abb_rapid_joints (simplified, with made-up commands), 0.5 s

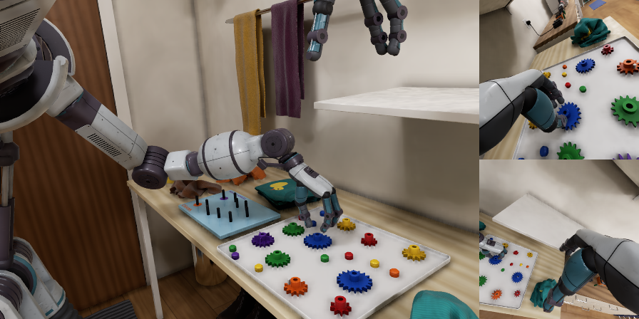R joints 127 78 -92 124 80 -80 48, 566 -352 525, 0 0 -100, 100 0 0, 119, tips 21 -14 152, 30 130 154, 6 130 155. L joints 47 19 -45 92 46 -67 -12, 682 -63 64, 1 -2 -100, -55 83 -2, 28, tips 22 -34 153, 34 -83 154, 9 -82 154. Torso joints 547. Camera 165 -845 518, 35 90 -26, 92 -38 -8
T_ROB_R: MoveAbsJ [127.3,77.5,-92.3,124.3,80.3,-80.4,47.7], v10, fine, tool0;
T_ROB_R: g_MoveTo 119.0;
T_ROB_R: Set_thumb [21.3,-13.6,151.9];
T_ROB_R: Set_index [29.9,129.6,153.6];
T_ROB_R: Set_middle [5.7,130.3,154.5];
T_ROB_L: MoveAbsJ [47.0,18.6,-44.9,92.2,45.8,-67.3,-12.4], v10, fine, tool0;
T_ROB_L: g_MoveTo 27.5;
T_ROB_L: Set_thumb [21.8,-34.5,153.1];
T_ROB_L: Set_index [33.8,-82.6,154.5];
T_ROB_L: Set_middle [8.7,-82.2,154.5];
Set_torso [547.3];

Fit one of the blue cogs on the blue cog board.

T_ROB_R: Set_thumb [21.2,-13.5,151.9];
T_ROB_R: Set_index [30.0,129.5,153.6];
T_ROB_L: MoveAbsJ [46.4,18.3,-45.2,91.4,45.3,-66.2,-12.8], v30, fine, tool0;
T_ROB_L: Set_thumb [21.7,-35.0,153.1];
T_ROB_L: Set_index [33.8,-82.5,154.5];
T_ROB_L: Set_middle [8.7,-82.1,154.5];
